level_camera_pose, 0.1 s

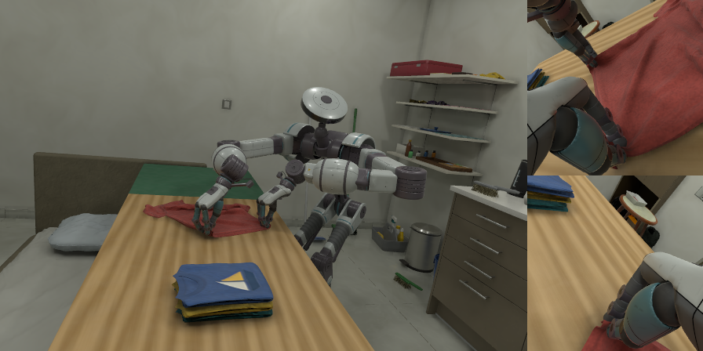R -151 515 1256, -2 100 -2, -72 -2 -70, 0, tips 18 49 153, 30 62 155, 5 64 155. L 65 530 1425, -2 100 -2, 78 3 63, 0, tips 22 -46 154, 31 -62 155, 5 -58 153. Base. Camera 551, 3 22 97, 99 -11 0
R462629564498600498428498430000t500500500i500500500m500500500 L516633606498600498578503563000t500500500i500500500m500500500 B500500500

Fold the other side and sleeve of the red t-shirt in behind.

R462629564498600498428498431000t507537483i498475488m502487493 L516634606498600498578503563000t505463483i497523488m502509495
